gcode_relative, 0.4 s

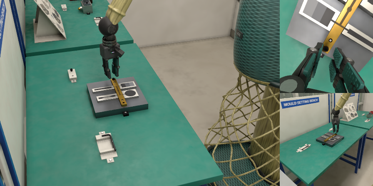R 770 -87 80, -1 0 -100, 94 33 -1, 26. Camera 872 1239 852, -15 -82 -56, -98 18 0

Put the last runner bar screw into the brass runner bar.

G91 G1 X46.6 Y-37.5 Z8.2 A-0.1 B0.0 C33.4 S25.4
